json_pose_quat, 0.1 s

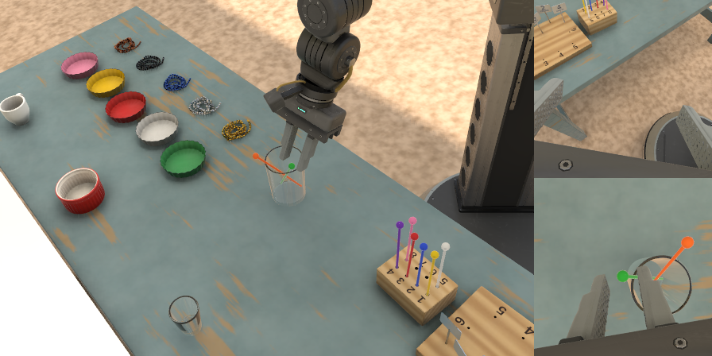R 396 -544 147, 19 -31 -93, -59 -80 14, 28. L 445 28 288, 7 -73 -68, -99 3 -14, 110. Camera 1066 -449 834, -66 -15 -73, -9 99 -12
{"right": {"position": [0.396, -0.544, 0.147], "rotation": [0.122, 0.937, -0.296, 0.142], "gripper": 0.028}, "left": {"position": [0.445, 0.028, 0.288], "rotation": [0.242, 0.618, -0.675, 0.322], "gripper": 0.110}}

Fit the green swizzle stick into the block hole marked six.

{"right": {"position": [0.397, -0.547, 0.138]}, "left": {"position": [0.445, 0.029, 0.288]}}
